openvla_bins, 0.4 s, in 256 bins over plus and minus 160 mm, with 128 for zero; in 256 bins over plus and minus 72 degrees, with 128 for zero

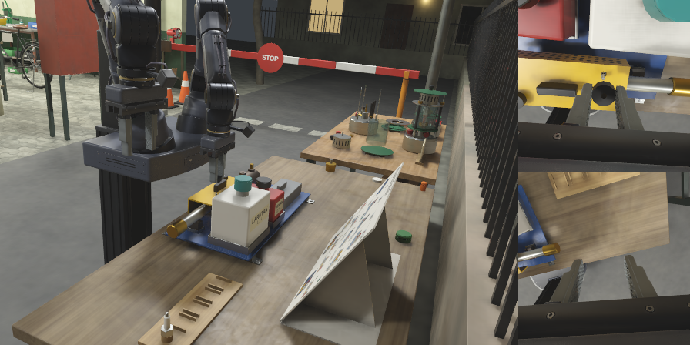R -234 -51 826, -7 94 35, -56 25 -79, 48. L -117 10 1183, -7 94 34, -42 28 -86, 27. Base. Camera 592, 7 -94 -35

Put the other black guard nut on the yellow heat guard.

128 128 128 128 128 128 111 129 127 129 128 128 128 42 128 128 128
